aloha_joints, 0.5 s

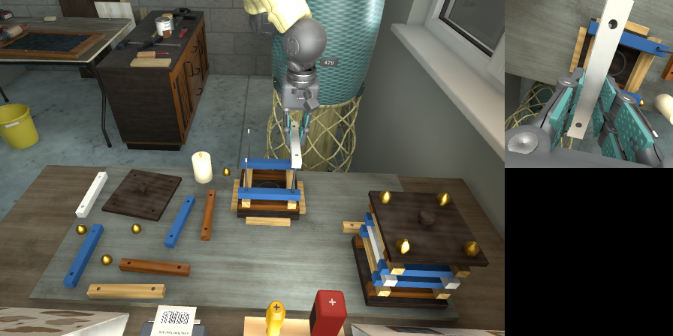R joints 149 19 28 120 -42 -46 46, 614 -112 1056, 0 1 -100, 6 -100 -1, 21. Torso joints 641. Base. Camera 1261 -151 1514, -74 -8 -67, -11 99 0
[2.596, 0.334, 0.493, 2.098, -0.741, -0.808, 0.797, 0.19, 0.641, 0.000, 0.000, 0.000]

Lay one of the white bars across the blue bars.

[2.588, 0.331, 0.491, 2.102, -0.751, -0.796, 0.804, 0.00, 0.642, 0.000, 0.000, 0.000]
